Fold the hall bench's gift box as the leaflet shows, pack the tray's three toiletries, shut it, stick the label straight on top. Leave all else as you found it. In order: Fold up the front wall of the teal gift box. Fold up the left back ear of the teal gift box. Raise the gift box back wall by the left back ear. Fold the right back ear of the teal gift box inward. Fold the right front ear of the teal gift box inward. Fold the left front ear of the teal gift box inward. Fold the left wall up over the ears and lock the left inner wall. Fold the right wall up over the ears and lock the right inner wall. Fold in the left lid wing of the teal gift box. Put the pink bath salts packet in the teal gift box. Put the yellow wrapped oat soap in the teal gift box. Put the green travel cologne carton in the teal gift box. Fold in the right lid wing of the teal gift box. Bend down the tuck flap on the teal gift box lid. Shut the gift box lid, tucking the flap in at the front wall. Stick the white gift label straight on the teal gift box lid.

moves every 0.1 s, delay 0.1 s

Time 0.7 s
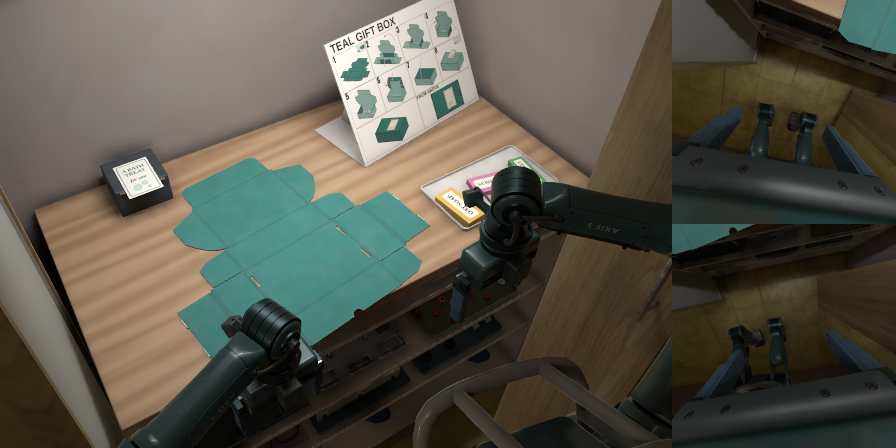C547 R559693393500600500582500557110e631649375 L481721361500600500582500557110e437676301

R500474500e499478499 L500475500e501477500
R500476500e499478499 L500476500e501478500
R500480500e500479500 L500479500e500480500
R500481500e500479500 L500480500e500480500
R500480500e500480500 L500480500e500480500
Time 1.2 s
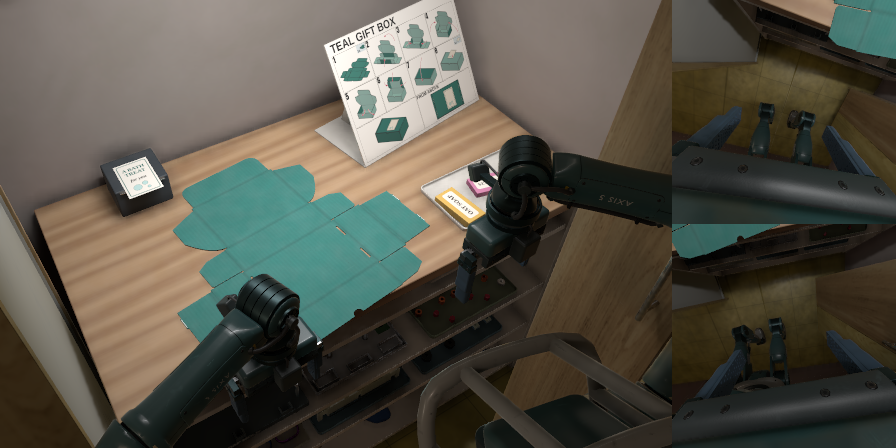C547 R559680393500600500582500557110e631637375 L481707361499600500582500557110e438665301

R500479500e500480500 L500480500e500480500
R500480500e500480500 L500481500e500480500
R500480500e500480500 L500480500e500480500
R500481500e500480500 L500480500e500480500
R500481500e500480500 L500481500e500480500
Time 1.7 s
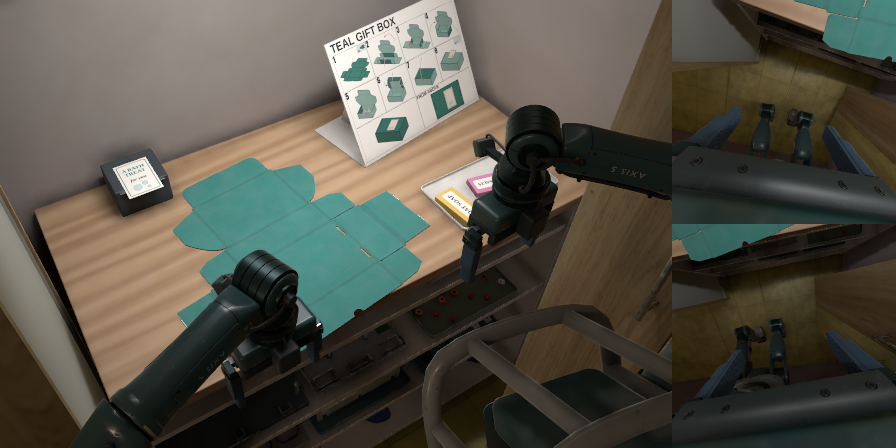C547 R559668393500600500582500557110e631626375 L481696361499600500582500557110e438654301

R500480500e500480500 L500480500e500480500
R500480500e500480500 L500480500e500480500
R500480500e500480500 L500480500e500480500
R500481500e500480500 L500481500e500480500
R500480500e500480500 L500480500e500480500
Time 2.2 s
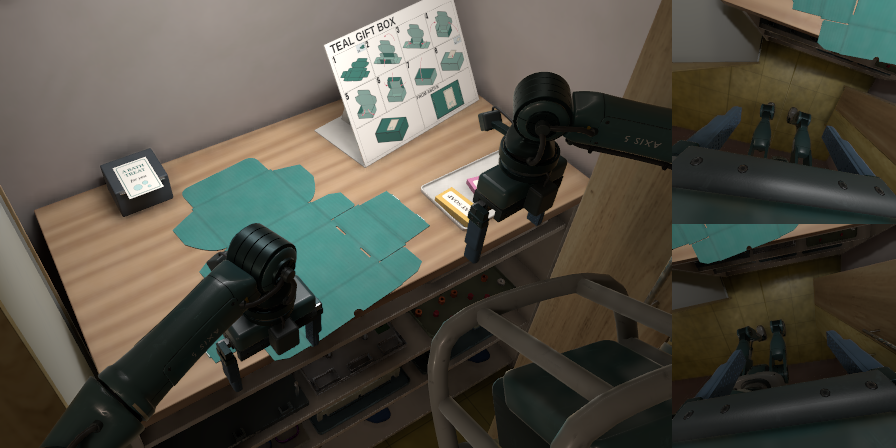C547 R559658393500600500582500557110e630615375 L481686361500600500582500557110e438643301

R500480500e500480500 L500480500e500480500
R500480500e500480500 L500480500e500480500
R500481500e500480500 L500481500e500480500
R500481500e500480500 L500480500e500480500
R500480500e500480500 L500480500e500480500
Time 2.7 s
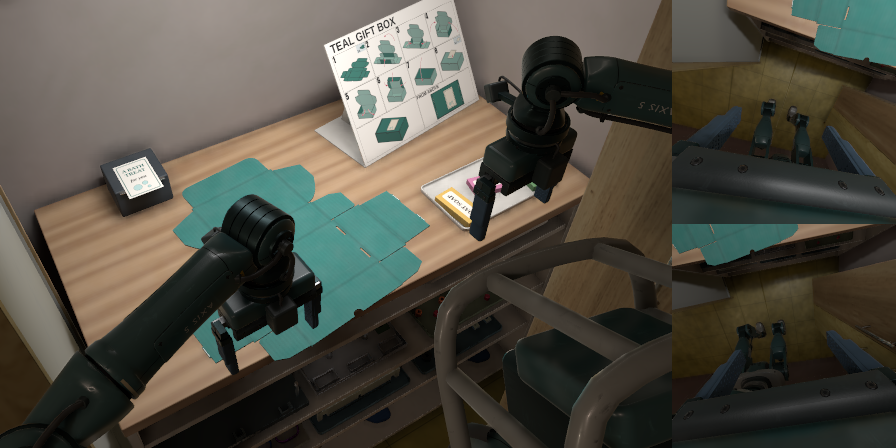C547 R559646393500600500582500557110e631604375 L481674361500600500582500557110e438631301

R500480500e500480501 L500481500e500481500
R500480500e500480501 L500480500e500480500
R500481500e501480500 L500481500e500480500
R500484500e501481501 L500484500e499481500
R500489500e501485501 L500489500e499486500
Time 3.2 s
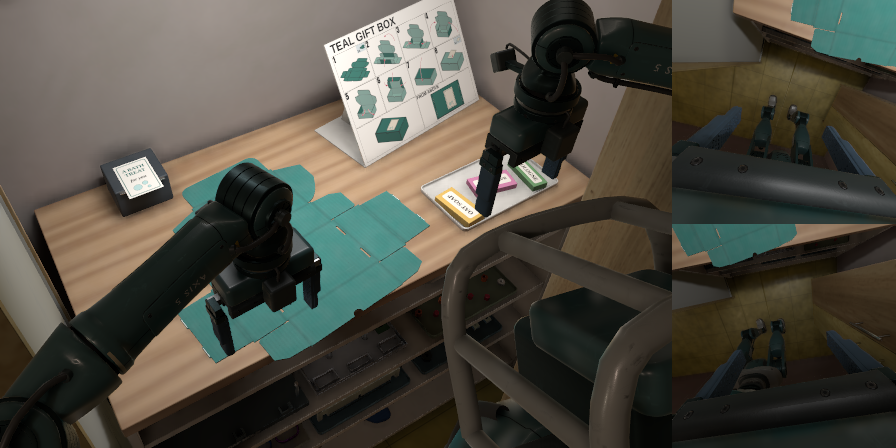C547 R559635393500600500582500557110e631593375 L481663361500600500582500557110e437620301

R500494500e501492501 L500494500e500492500
R500498500
hold
hold
hold
hold
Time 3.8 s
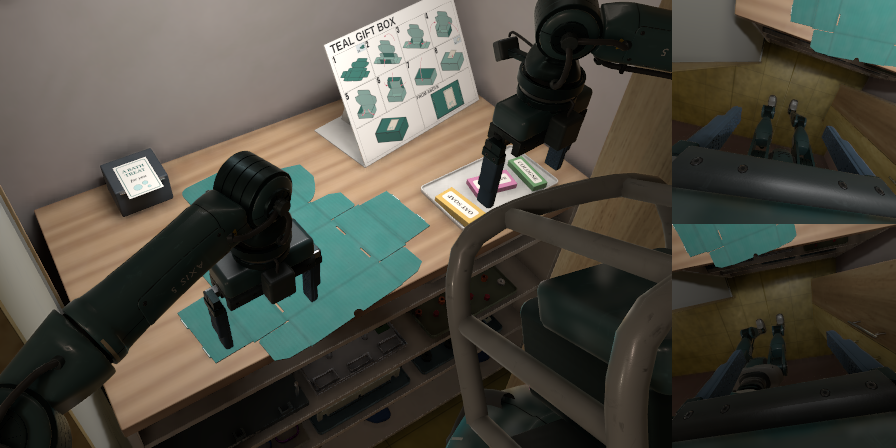C547 R559633393500600500582500557110e631589375 L481660361500600500582500557110e437616301

B499501499
B496506497
B491513494
B486521490
B483526487
B480530485
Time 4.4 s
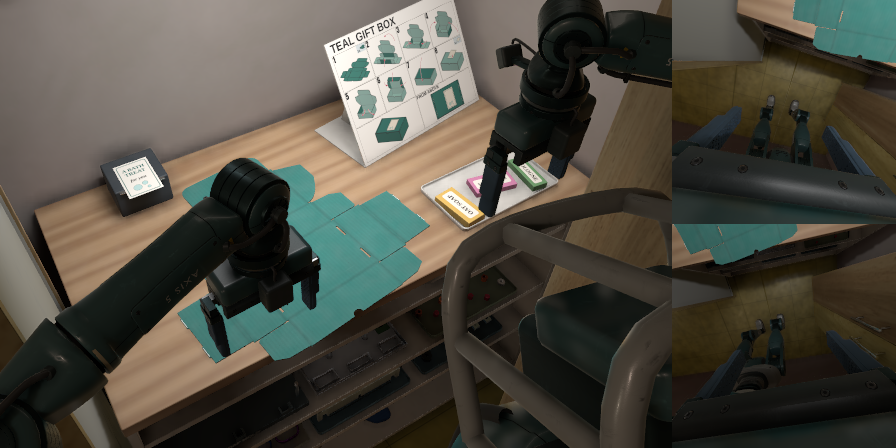C547 R559633389500600500583500556110e630589368 L481660358499600500583500556110e435616297

B479532484
B479532484
B481529485
B484525487
B488519490
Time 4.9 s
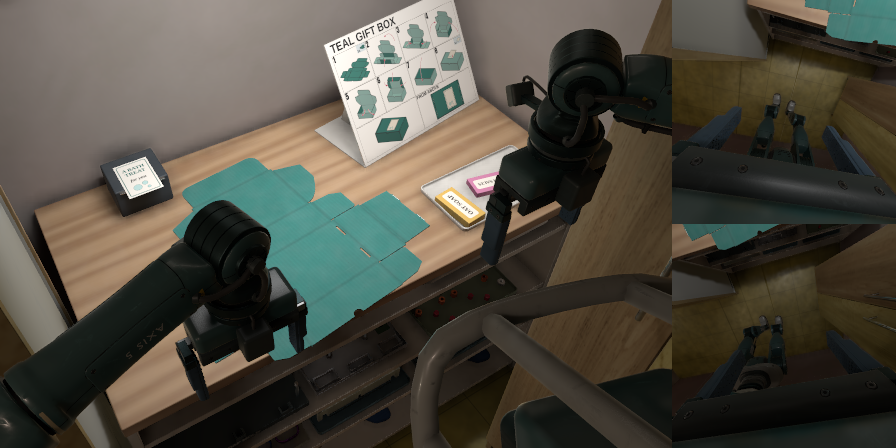C547 R557632370500600500586500551110e627589345 L477660343500600501586500551110e428616286

B492511494
hold
hold
hold
hold
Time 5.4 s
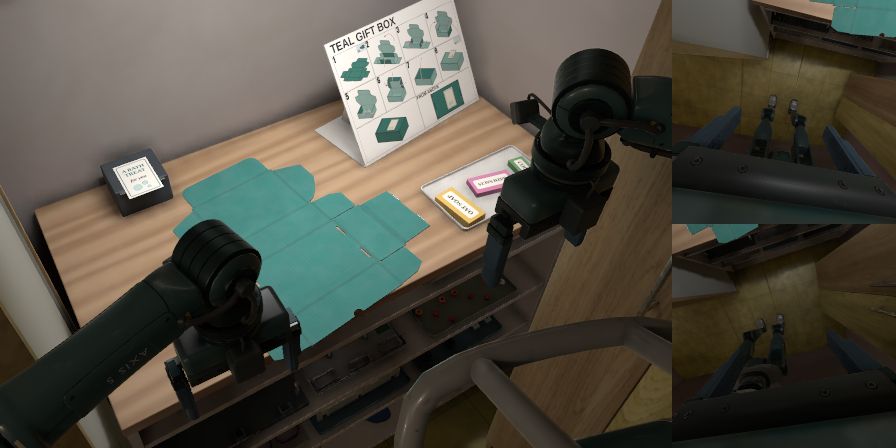C547 R556632362500600500587500549110e626589337 L476660337500600501587500549110e426616282

hold
hold
hold
hold
hold
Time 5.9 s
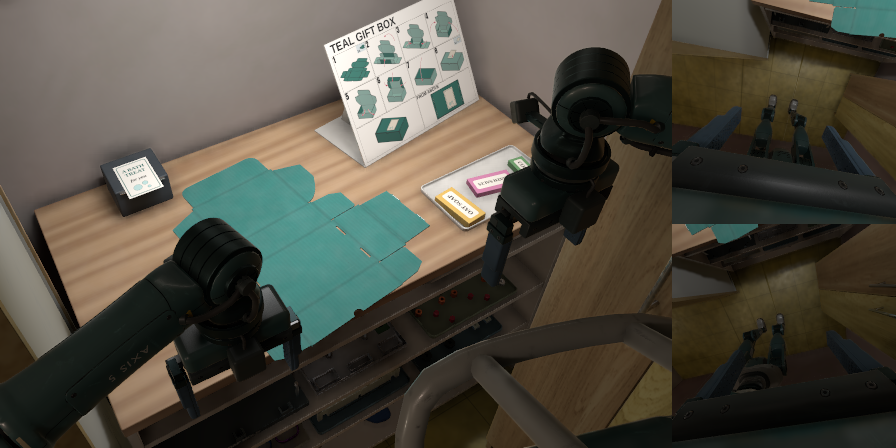C547 R556632362500600500587500549110e626589337 L476660337500600500587500549110e426616282

R499501500499502502500
R498504501497505504500
R497506503495509506500
R496508504493513509500
R494510505491517511500
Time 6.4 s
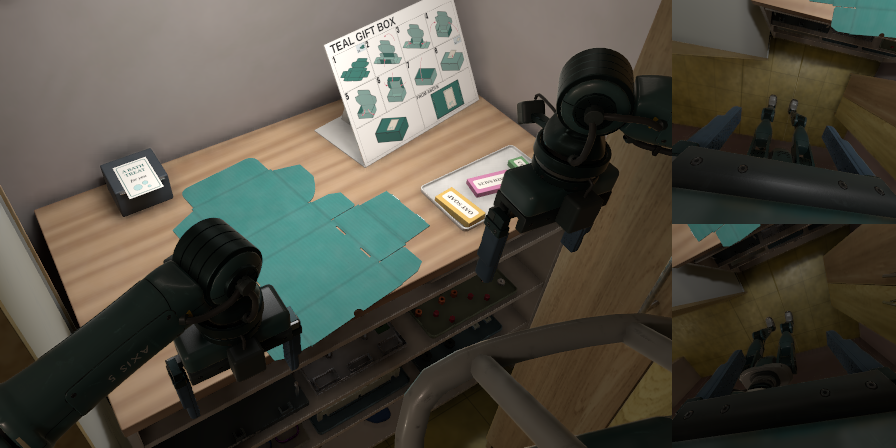C547 R555634363493600495591509539110e627590338 L476660337500600500587500549110e426616282

R493512506488520513500
R491512507486524514500
R490512508482527515500
R489513510478530517500
R489513514475534517500
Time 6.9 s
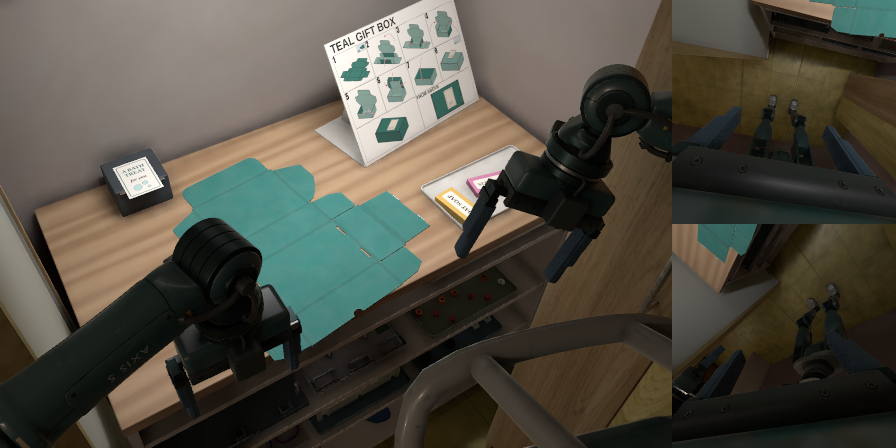C547 R550641367461590478592538491110e635601341 L476660337500600501587500549110e426616282

R489513517470536517500
R490513520465538517500
R492514524460539516500
R494516528456539516500e518550499
R497521531451539517500e516553496
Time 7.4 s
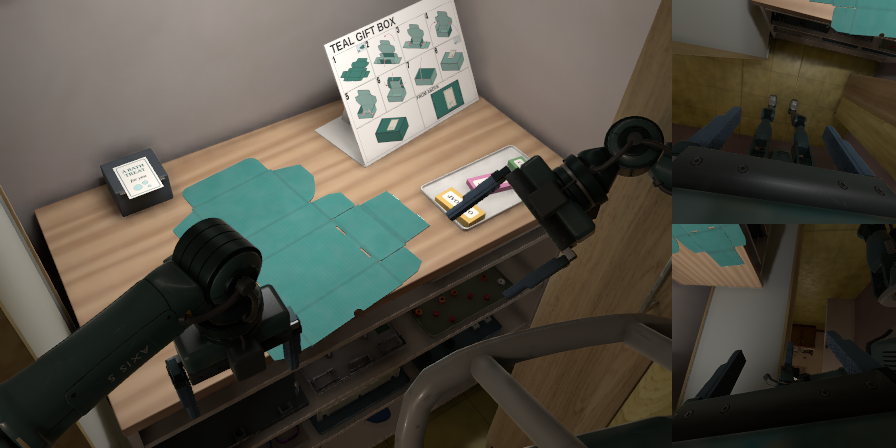C547 R545649378419553474544525414110e645621343 L476660337500600501587500549110e426616282

R501526534447538517500e514553492
R504531536444537517500e511552488
R506538536442535517500e507553486
R506542534442533518500e504549485
R505544532443532519500e500547485
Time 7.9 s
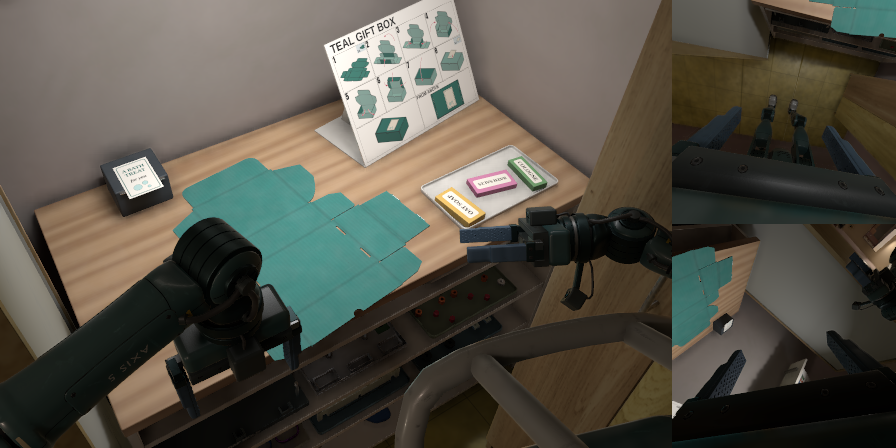C547 R546664395401514504489442420110e652649338 L476660337500600501587500549110e426616282

R504546528445530519500e496544486
R500542524449527520500e492540489
R496538520453526520500e489535493
R493533516457525520500
R491528511461523520500e485528499
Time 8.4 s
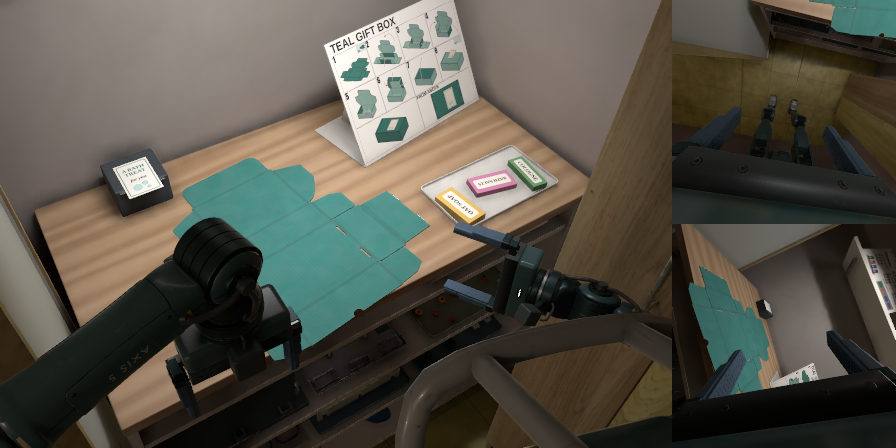C547 R546687409413505549502401514110e649673332 L476660337500600501587500549110e426616282

R489524507465521519500
R487519505468520519500e482522504
R486517502471519519500e481520506
R486513498474518518500e482517507
R487511496477516517500e482515507
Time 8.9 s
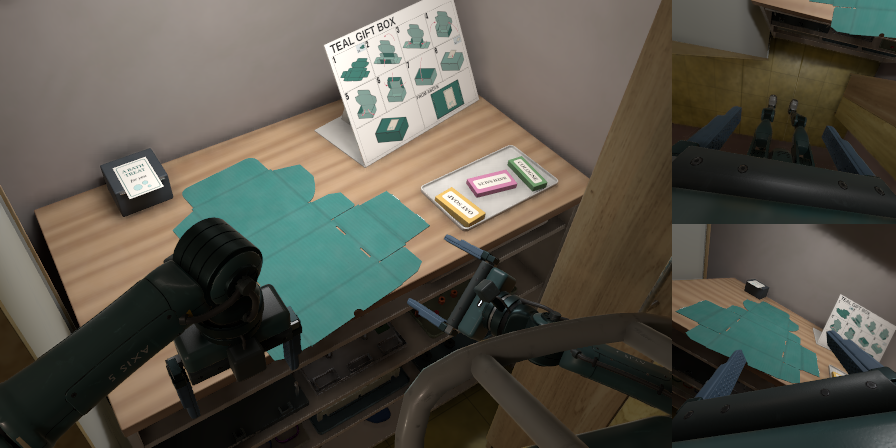C547 R538700412435519574553442562110e640687333 L476660337500600500587500549110e426616282

R487509494479515516500e482513507
R487507493481514515500e482511507
R488505492484513514500e483510507
R489504491487511512500e485508507
R491503492489510510500e487506506
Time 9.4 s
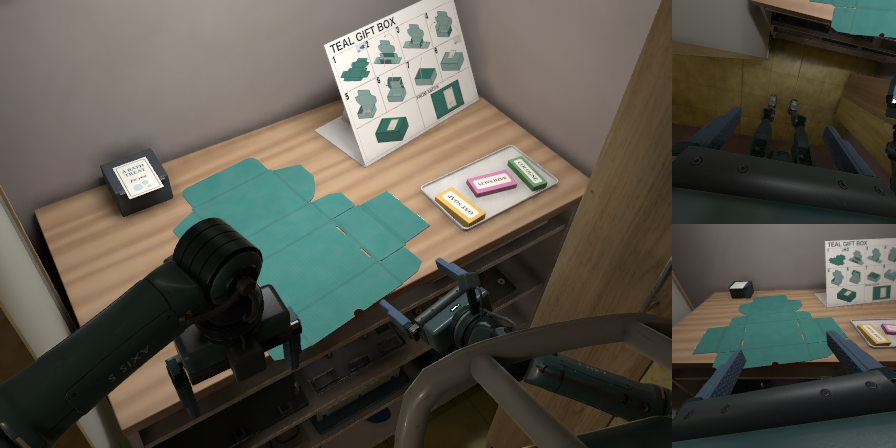C547 R531704408449531580581484557110e630694336 L476660337500600500587500549110e426616282

R492502493490508508500e488505505
R494502493492506507500e491504504
R495501495494505505500e493503503
R497501497496504503500e495502502
R498500498498502502500
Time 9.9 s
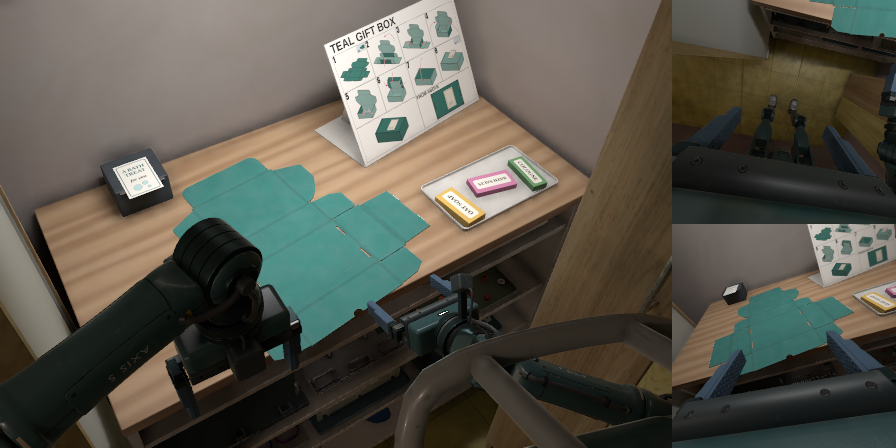C547 R528705405455537581588504547110e624697339 L476660337500600500587500549110e426616282

hold
hold
hold
Re497506494
Re491518483
Re485525475
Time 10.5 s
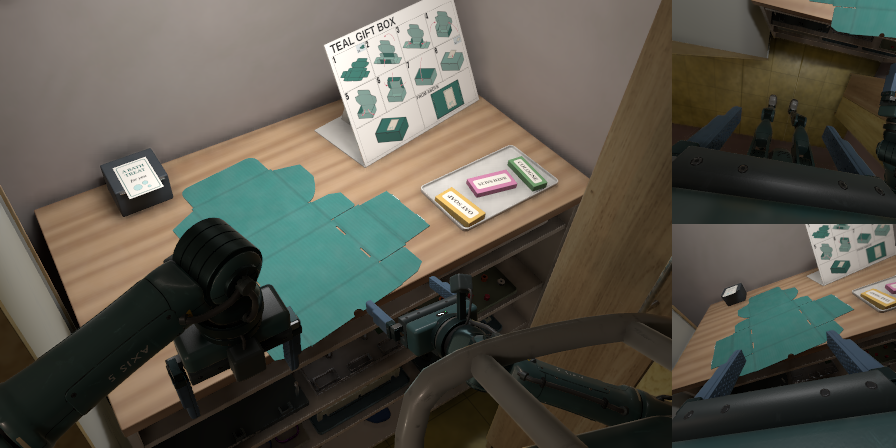C547 R527705405456538581589505546110e623698338 L476660337500600500587500549110e426616282

Re481526472
Re478524471
Re475523471
Re473521471
R501500500e471518471
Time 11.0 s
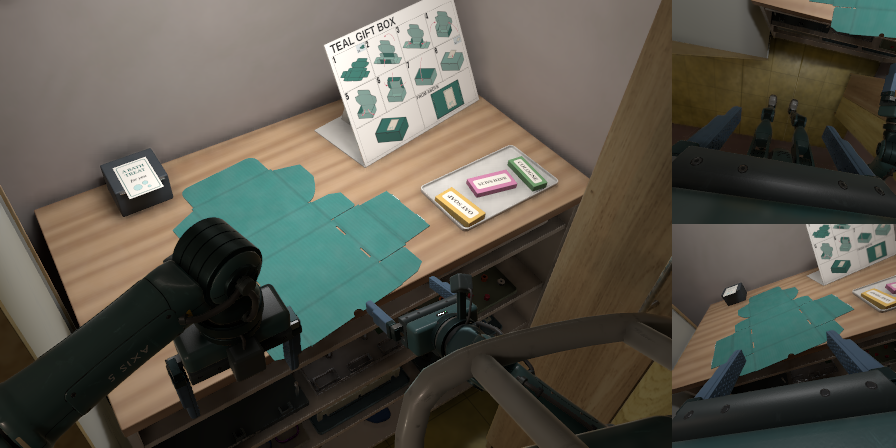C547 R527705405455538581589505546110e612711323 L476660337500600500587500549110e426616282

Re468516472
R500501500e465513473
Re464510474
Re465506476
Re477503485
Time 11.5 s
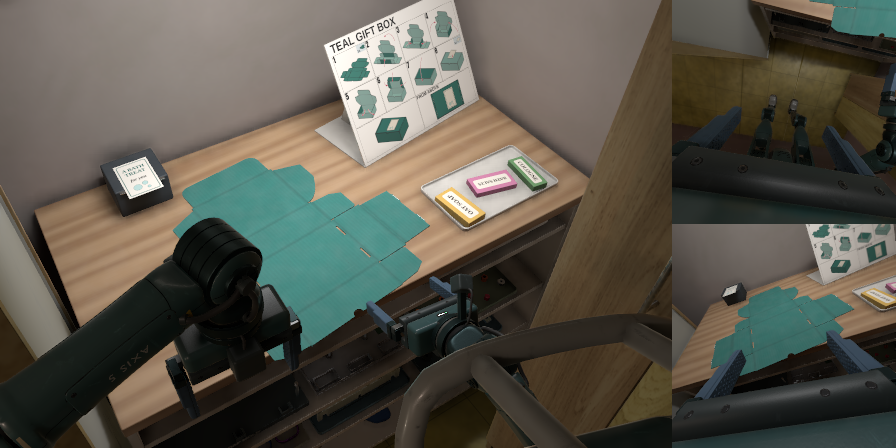C547 R527705405455537581589506546110e594719308 L476660337500600500587500549110e426616282

hold
hold
hold
L501501500
L503502501500499498500
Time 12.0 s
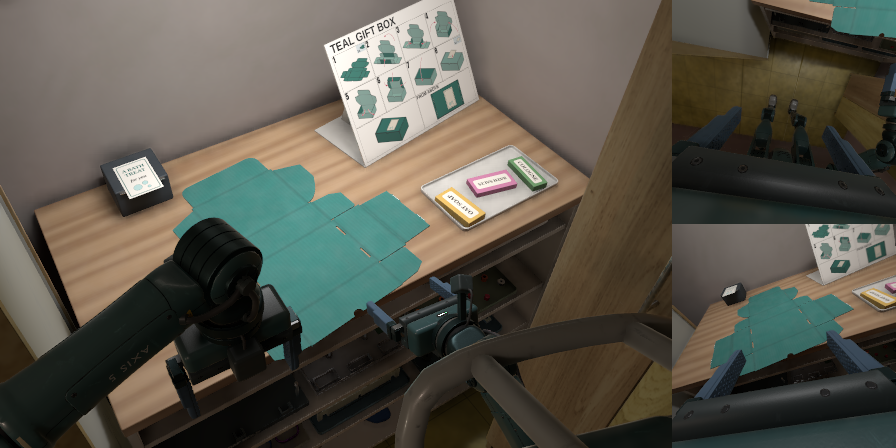C547 R527705405456537582589505546110e589720304 L476660337500600500587500549110e426616282

L507505502501498495500
L512508504501497493500
L517511505501495490500
L522512506502493487500
L526513506502492484500
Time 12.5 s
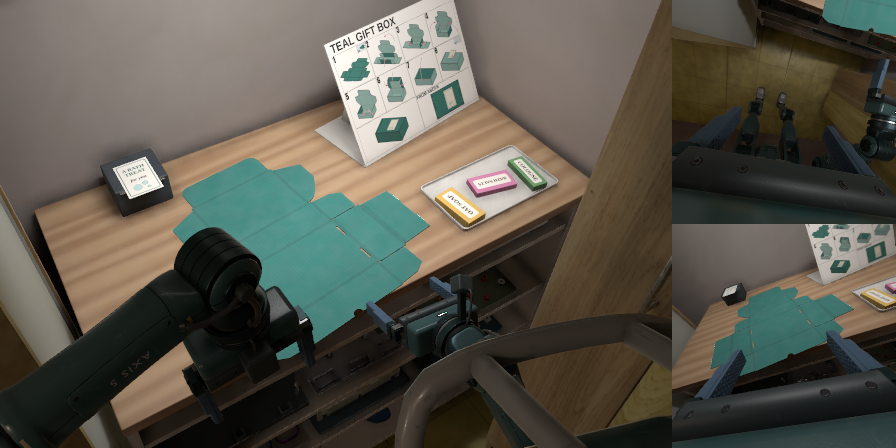C547 R527705405456537582589505546110e589720304 L482664339513599502583488554110e425620283

L530513507501491482500e496518502
L533512508500488479500e496518501
L536510508498486476500e495522500
L538507508497484474500
L539503509496483472500
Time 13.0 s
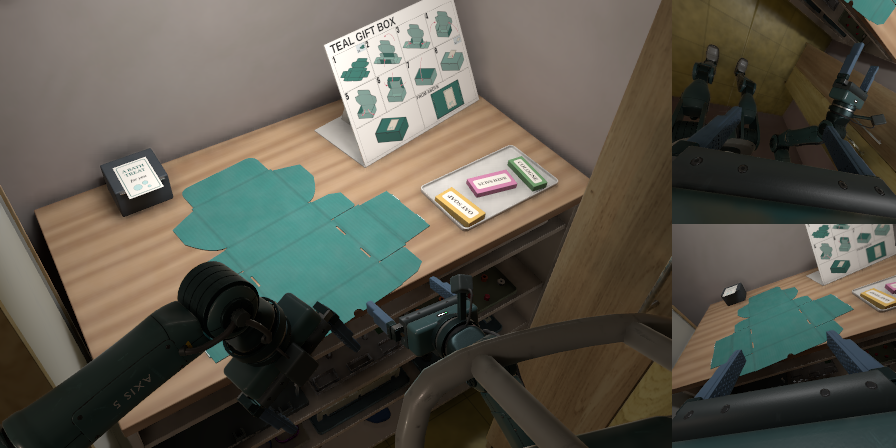C547 R527705405456537582589505546110e589720305 L500670343549587508559460570110e423630284

L538499511494481470500
L534495512491479467500
L530490513489478466500
L523487515487477465500
L516485517485476463500
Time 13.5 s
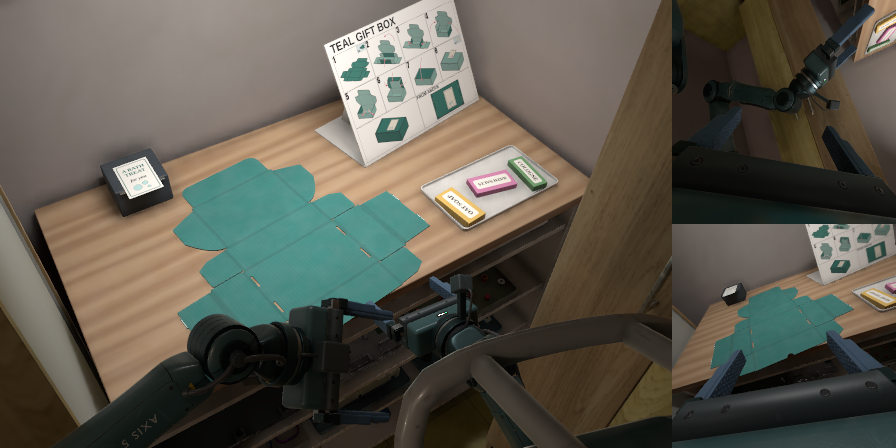C547 R527705405456537582589505546110e589720305 L518668348582553522507454588110e421647283

L507485520483476462500
L498486521482476461500
L489489522481475461500
L480494521480475461500
L471500520480476461500
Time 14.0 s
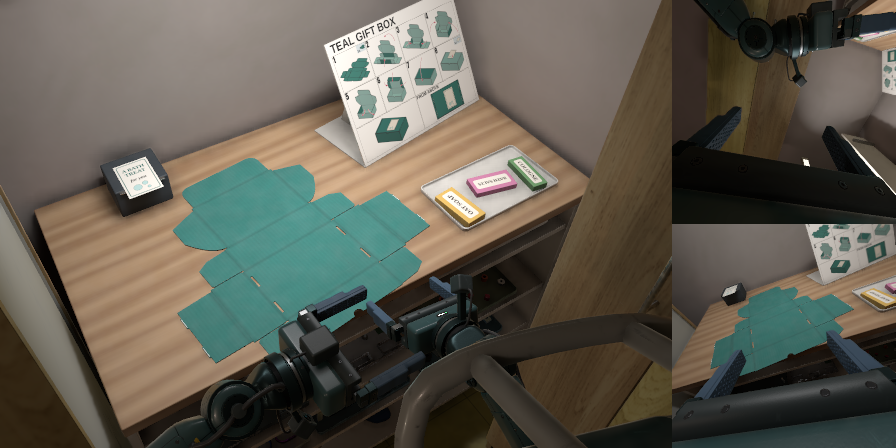C547 R527705405456537582589505546110e589720305 L519660360583498556444511582110e421665276

L464506519480476462500e506532481
L459514515480476463500e506527481
L457520510482476464500e506525480
L455527505483476465500e507524479
L454531500485476467500e507522479
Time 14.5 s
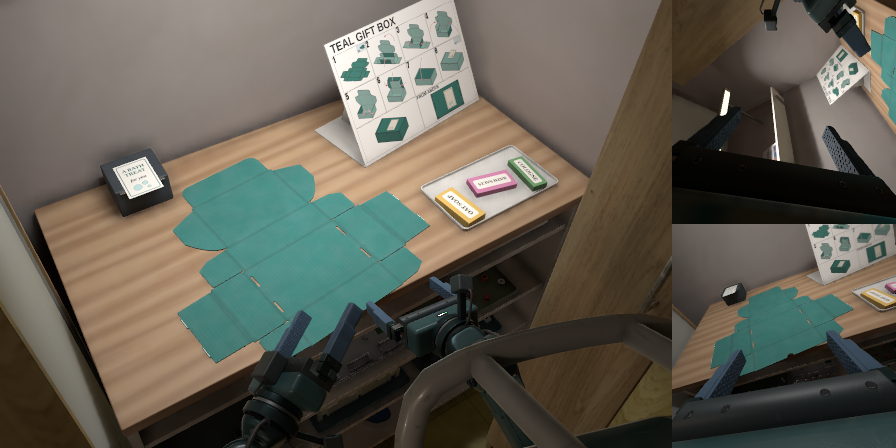C547 R527705405456537582589505546110e589720305 L500665368545481587446572543110e424681265

L455535494486477470500e507520479
L458537489487478472500e507517480
L461538485488478475500e508515481
L465538482489479477500e508513482
L469536480491480480500e507511484
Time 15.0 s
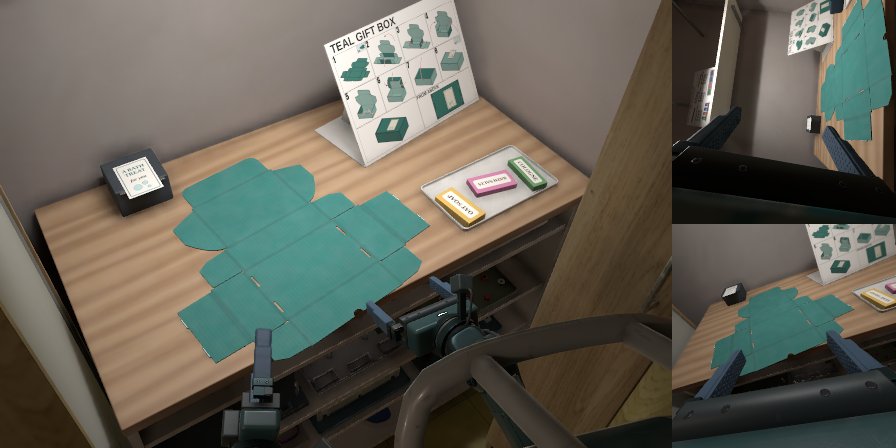C547 R527705405456537582589505546110e589720305 L476684364496495600488599505110e428692254

L474532479492482483500e506510486
L479528479493485486500e505508487
L483524480494487489500e504506489
L486519483495489492500e504505491
L490515487496491494500e504504493
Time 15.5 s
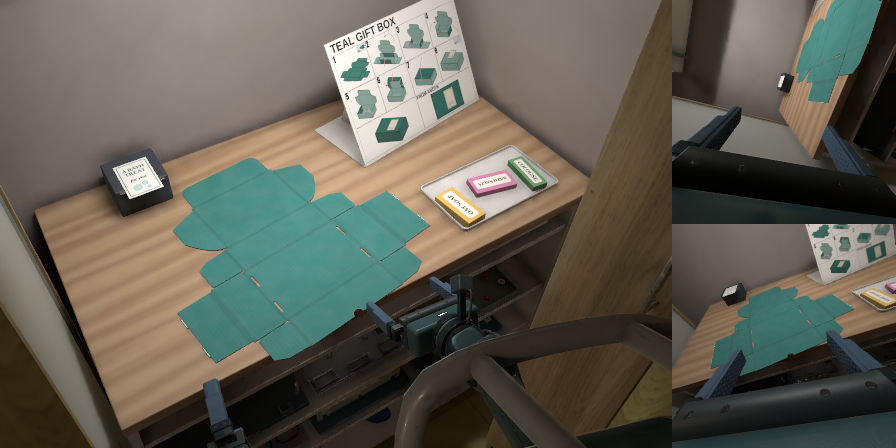C547 R527705405456537582589505546110e589720305 L462701353467515593520598491110e431696246

L493510491498494495500e503502496
L497506495499497497500
L499502498
hold
hold
hold
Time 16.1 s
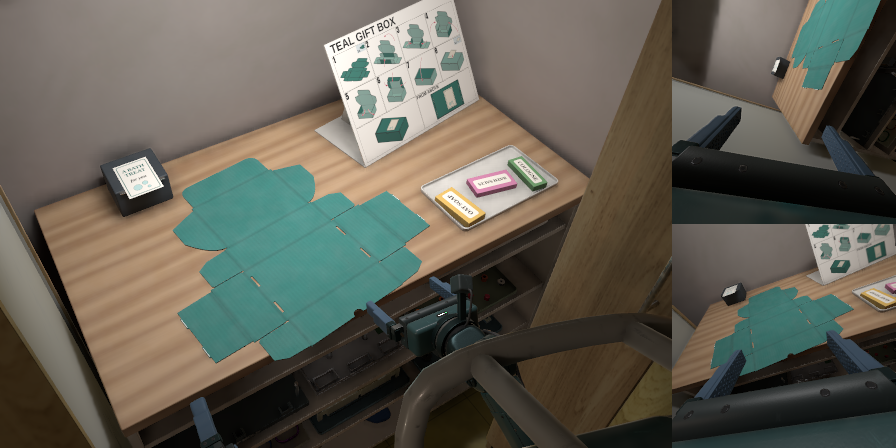C547 R527705405456537582589505546110e589720304 L459706349460522589529595490110e432697243

L500500500
Le504504498
L501500500e510510493
Le515514490
Le516513490
hold
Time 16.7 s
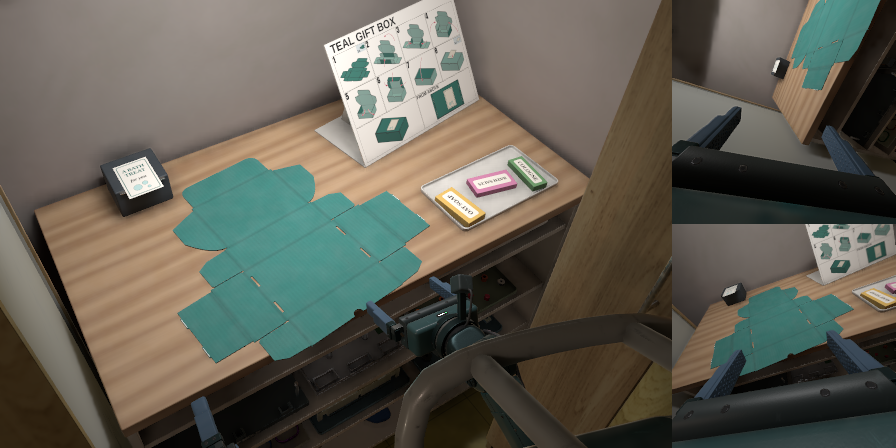C547 R527705405456537582589505546110e589720305 L459706349460522589528595489110e435701241

hold
hold
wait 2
B504497500
B509492499
B515486499
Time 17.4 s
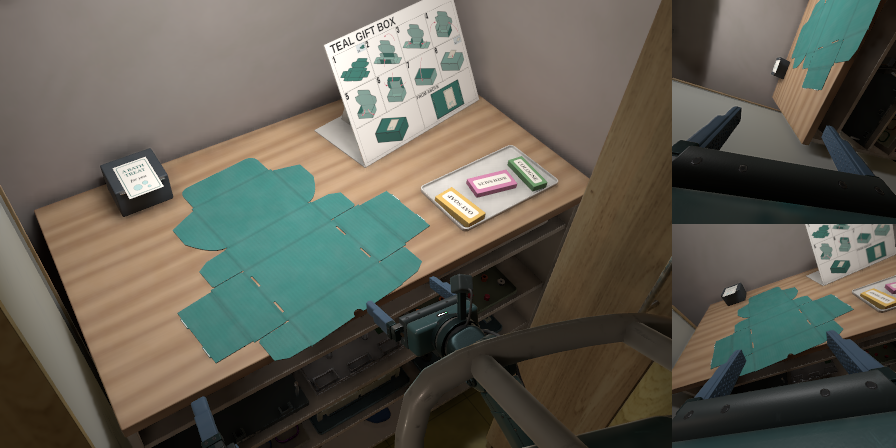C547 R527705405456537582589505546110e589720305 L459705349460521589528595490110e438703240

R501501501 B521480499
B526476498
B530473498
R500501501 B534470498
B536467498
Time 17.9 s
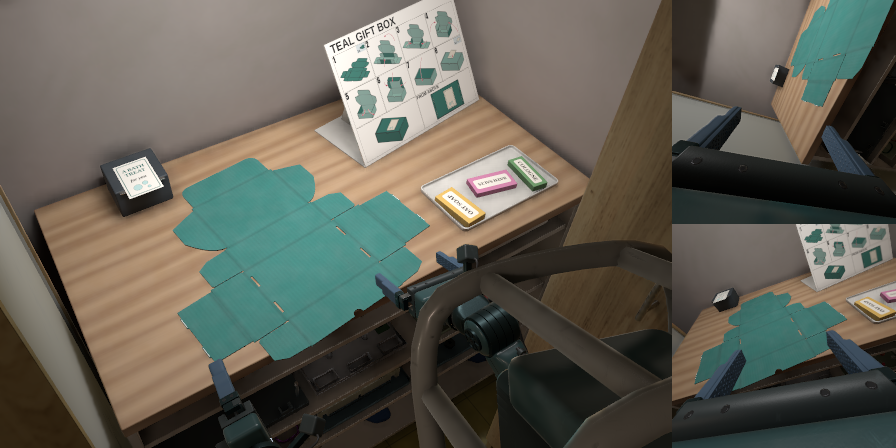C547 R532705421456537582589505545110e593720321 L464706366460522589528595489110e441703257

B538465497
B539464497
B539464497
B538465498
B536467498
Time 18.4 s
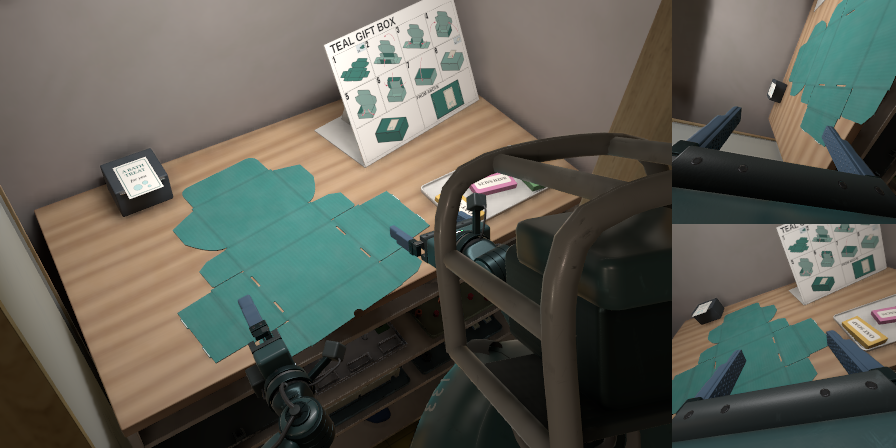C547 R540705449457537582589505544110e600720348 L471706394461522590528595489110e448703285

B534469498
B531472498
B526476498
B521481498
B516486499
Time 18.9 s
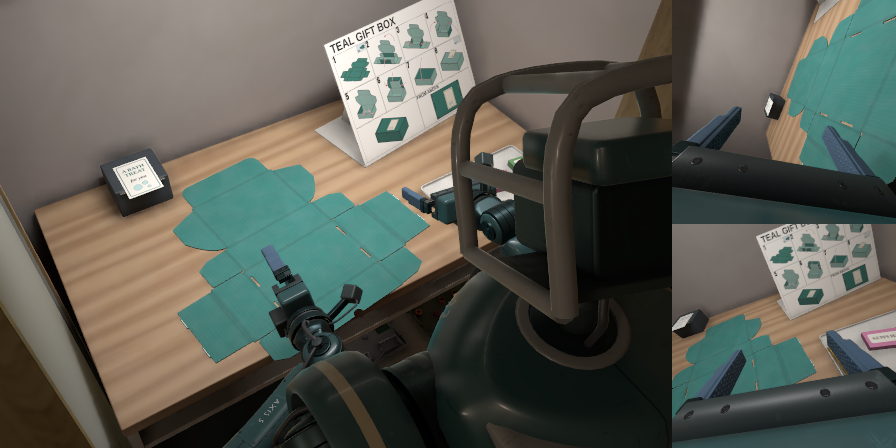C547 R547705473458537583590506544110e606720371 L478706419462522590528595489110e453703310

B510491499
hold
hold
hold
hold
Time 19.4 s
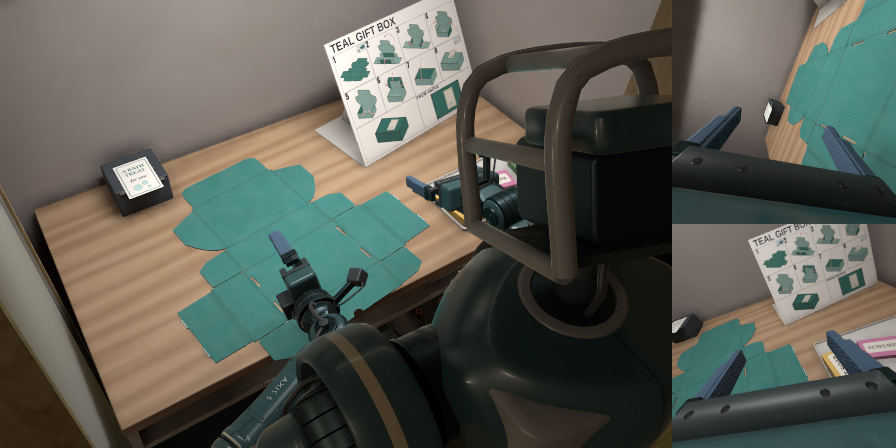C547 R549705479458537583590505543110e608720377 L480706425462522590528595489110e455703316

hold
hold
hold
R484506498494498496500 L502505495494500497465
R468512495488496491500 L504509490487500493500
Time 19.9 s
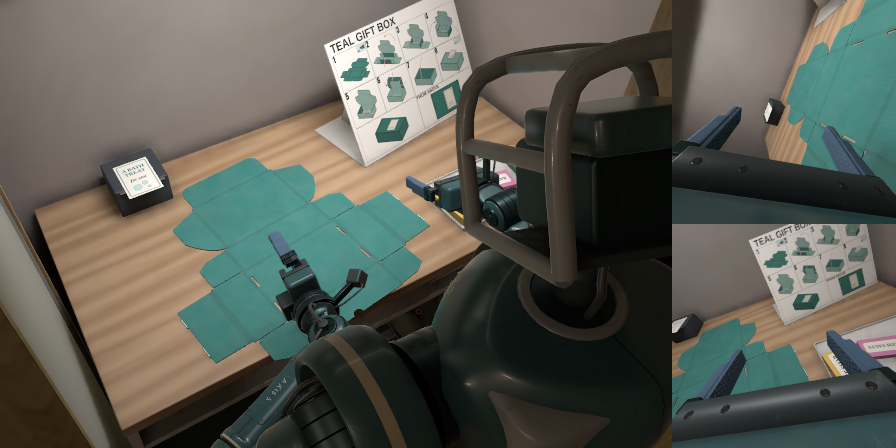C547 R549706479458538582590505543110e608720377 L480706424462523590528595488109e455703316

R462514494485496490500 L504510488485500492500
R463514493485496490500 L505511488485500492500
R464513493485495490500 L506510488485500492500
R464512493485495490500 L506510488485500492500
R463512493485496490500 L506510487484500493500
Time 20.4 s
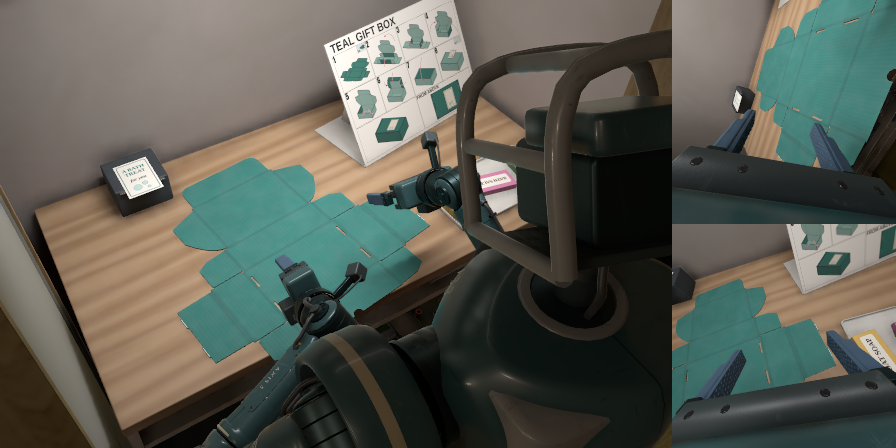C547 R530712476461564567587501550110e592717389 L482711419467549581541584465075e454701318

R464512493485496490500 L506510487485500493500
R464512493485495490500 L506510487485500492500
R464512492486495490500 L505509487485500492500
R463511492486495490500 L506509487485500492500
R464510492485495490500e473470526 L506509486485500492500
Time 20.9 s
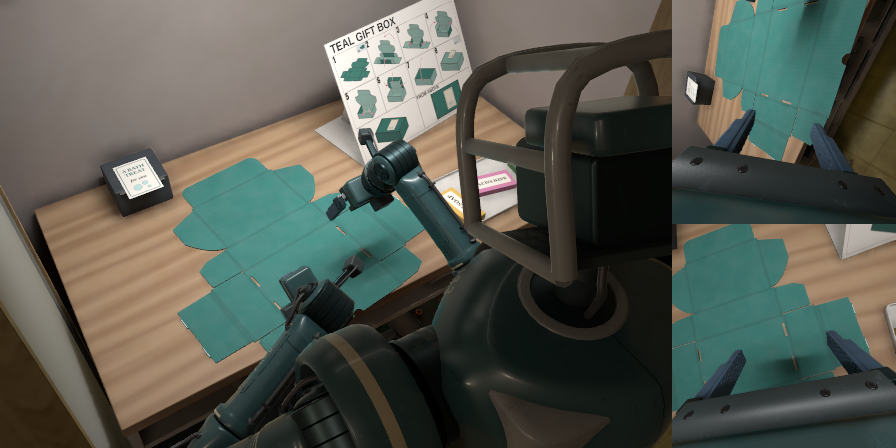C547 R508720471473587540582499558110e573706400 L486717411478576561552562441075e453701322

R464510492485495491500e475465528 L506509486484500492500e499498509
R468510493486496491500e476462525 L506508487486500493500
R480506495492498494500e485474516 L504504492491500496500
hold
R500501500
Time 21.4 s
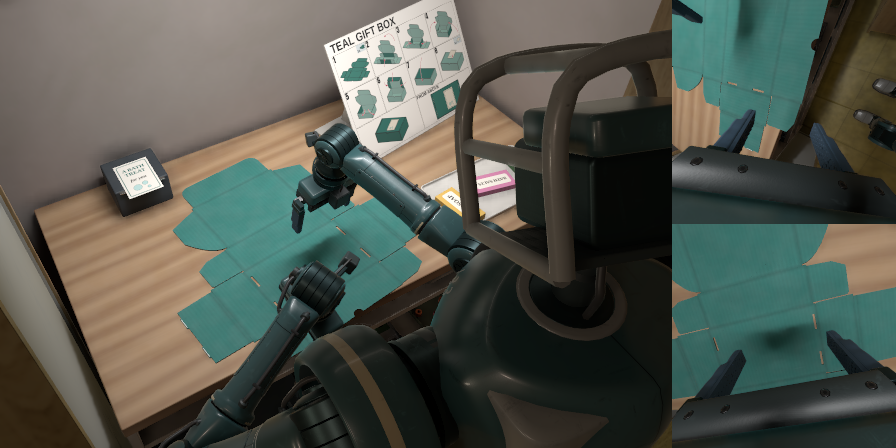C547 R493724468486597519578499563110e559689413 L488721405488590542558541429075e454701327

hold
R500504500 L502503502
R500522501499500501500 L512514508499499504500
R501542501499499501500 L523526515498497508500
R502548501 L528531519498496509500
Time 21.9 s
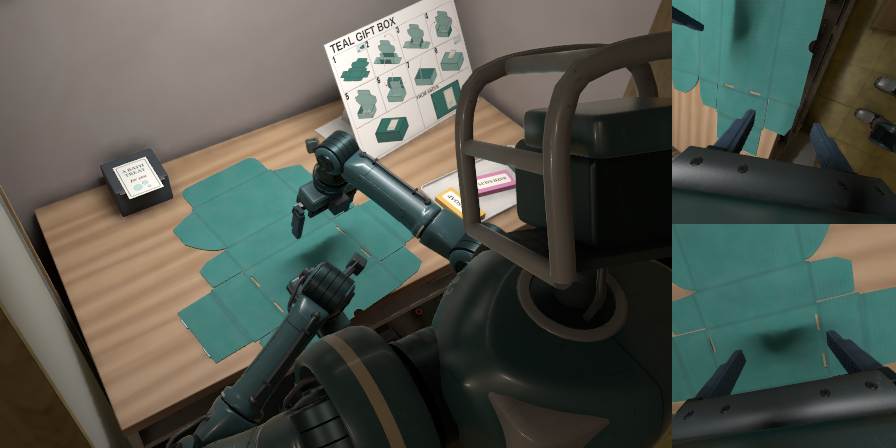C547 R493730468484597518578500563110e560690412 L492725407484590541557542429075e456702329

R501544501 L527532518498496509500
R500535500 L517531516499497507500
R500527499 L506530514500498504500
R502515495 L498529511
R507512489 L494527509
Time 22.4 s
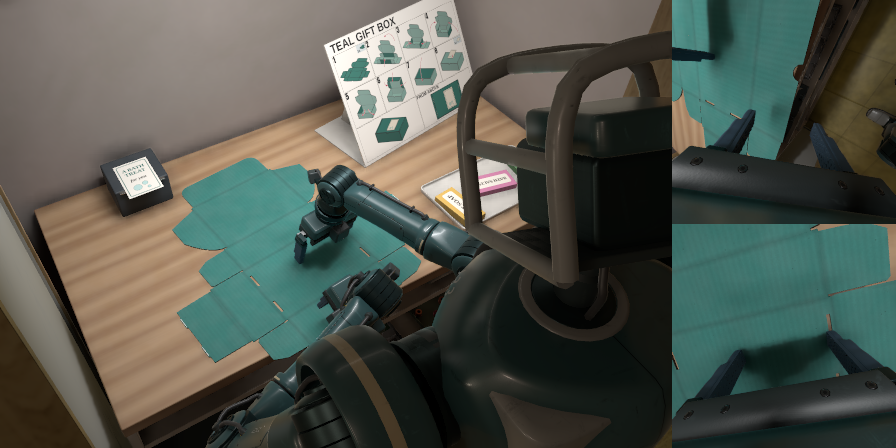C547 R493748468484597520577500563110e561692411 L501742416470588537556547432075e469708340

R510512486 L495517506
R510513486 L498505502
R506517494
R501522502
R501523503
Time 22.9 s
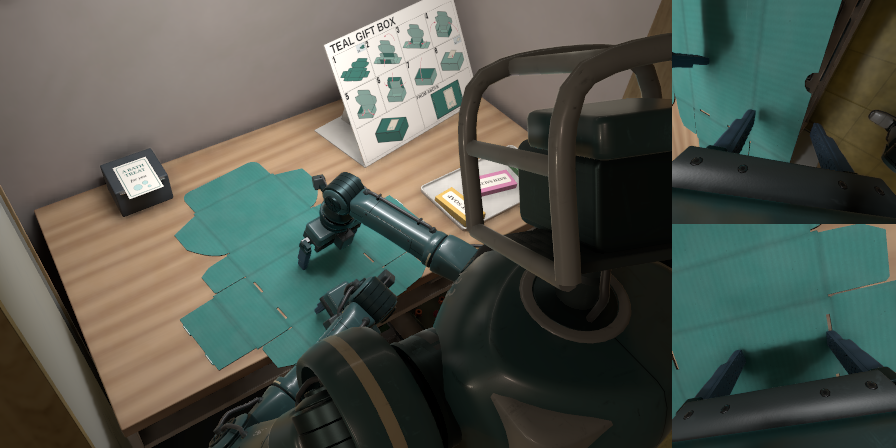C547 R495748465483596521577500564110e564697408 L500748418471588537556547432075e470708339

R503523501
hold
hold
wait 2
L498502504
hold
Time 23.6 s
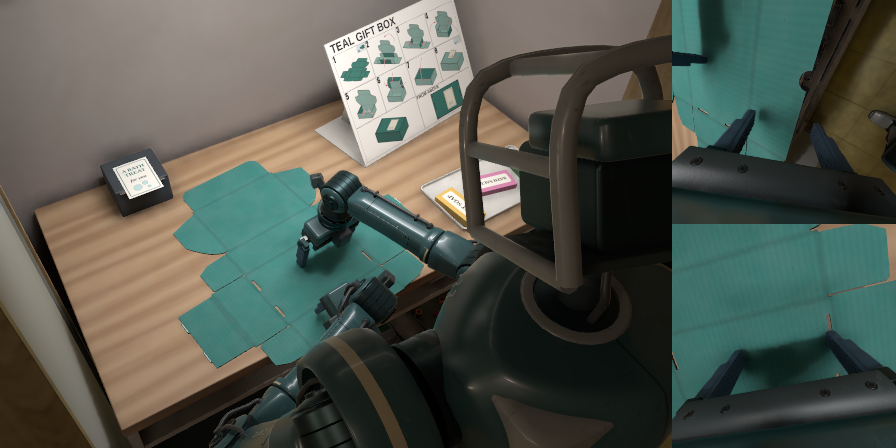C547 R494748466483596520577500564110e563695409 L500748418471588537556547432075e470709339

hold
L499501503
hold
hold
L494502506
L489502511
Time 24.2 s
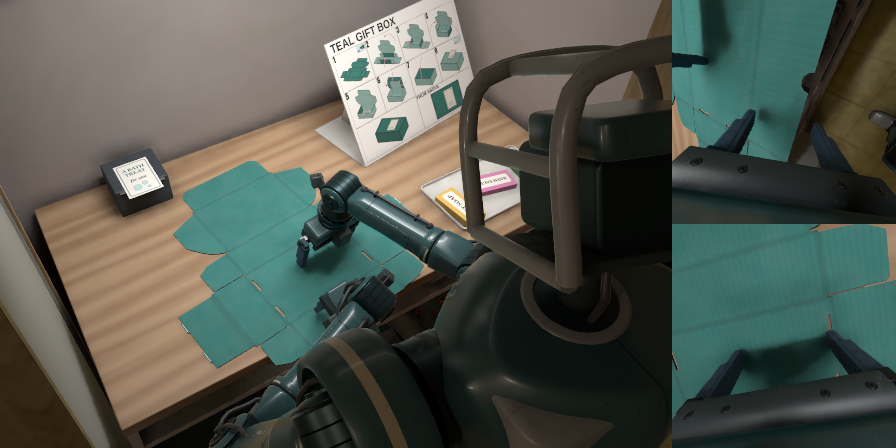C547 R494748466483596520577500564110e563695409 L500748419471588537556547432075e470708340

L487497513
L489489512499500499500
L489482510498500499500
L487476510498500499500
L483475512499499499500
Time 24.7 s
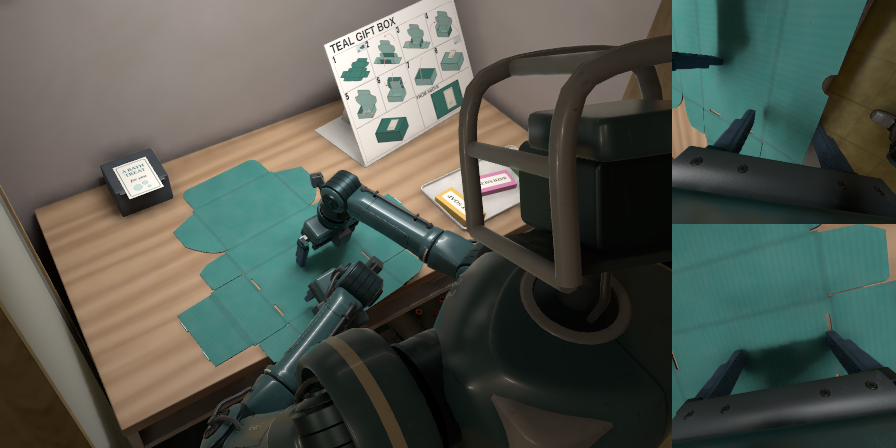C547 R494748466483596521577500563110e562695409 L495745423472589536556546431076e468706343

L479478513499499499500
L474481514
L471485516499500500500
L471490517
L472493519
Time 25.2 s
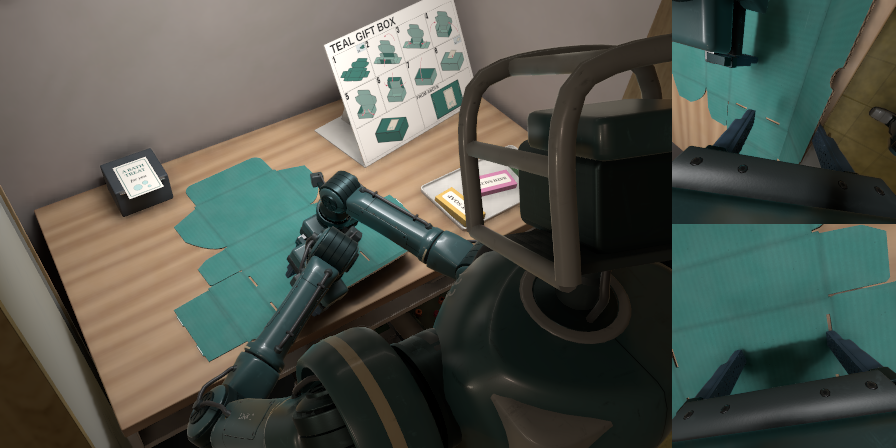C547 R493748466483596522579500561110e562695409 L485732429474591534558542430076e463701347

L473498521
L473504523
L476512523
L479518521
L485515514
